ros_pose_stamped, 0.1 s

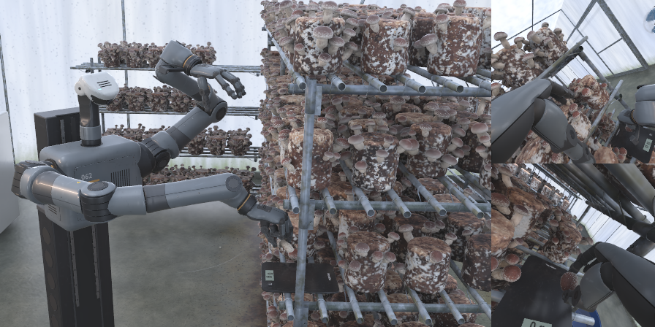R 637 254 992, 21 20 -96, 82 49 28, 11, tips 16 28 123, 25 65 125, 6 45 64, -14 43 56. L 377 256 1360, 43 15 -89, -87 -18 -45, 96, tips 17 13 122, 29 -106 123, 6 -107 124, -18 -107 121. Camera 1543 -809 1664, -67 68 -30, 71 71 2
right_pose: {position: {x: 0.6367, y: 0.2540, z: 0.9915}, orientation: {x: 0.484, y: 0.863, z: 0.141, w: 0.041}}
right_gripper: {position: 0.0106}
right_thumb: {thumb_x: 0.0163, thumb_y: 0.0277, thumb_z: 0.1233}
right_index: {index_x: 0.0251, index_y: 0.0647, index_z: 0.1247}
right_middle: {middle_x: 0.0056, middle_y: 0.0450, middle_z: 0.0636}
right_ring: {ring_x: -0.0136, ring_y: 0.0428, ring_z: 0.0561}
left_pose: {position: {x: 0.3774, y: 0.2560, z: 1.3600}, orientation: {x: -0.757, y: 0.611, z: -0.125, w: 0.197}}
left_gripper: {position: 0.0960}
left_thumb: {thumb_x: 0.0168, thumb_y: 0.0130, thumb_z: 0.1218}
left_index: {index_x: 0.0291, index_y: -0.1062, index_z: 0.1234}
left_middle: {middle_x: 0.0056, middle_y: -0.1069, middle_z: 0.1244}
left_ring: {ring_x: -0.0180, ring_y: -0.1072, ring_z: 0.1210}

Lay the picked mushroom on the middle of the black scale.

right_pose: {position: {x: 0.6456, y: 0.2697, z: 0.9638}, orientation: {x: 0.441, y: 0.885, z: 0.114, w: 0.093}}
right_gripper: {position: 0.0000}
right_thumb: {thumb_x: 0.0193, thumb_y: 0.0427, thumb_z: 0.1189}
right_index: {index_x: 0.0241, index_y: 0.0478, index_z: 0.1187}
right_middle: {middle_x: 0.0056, middle_y: 0.0450, middle_z: 0.0635}
right_ring: {ring_x: -0.0134, ring_y: 0.0424, ring_z: 0.0563}
left_pose: {position: {x: 0.3773, y: 0.2560, z: 1.3599}, orientation: {x: -0.757, y: 0.611, z: -0.126, w: 0.197}}
left_thumb: {thumb_x: 0.0168, thumb_y: 0.0126, thumb_z: 0.1220}
left_index: {index_x: 0.0295, index_y: -0.1065, index_z: 0.1233}
left_middle: {middle_x: 0.0056, middle_y: -0.1065, middle_z: 0.1249}
left_ring: {ring_x: -0.0180, ring_y: -0.1070, ring_z: 0.1210}
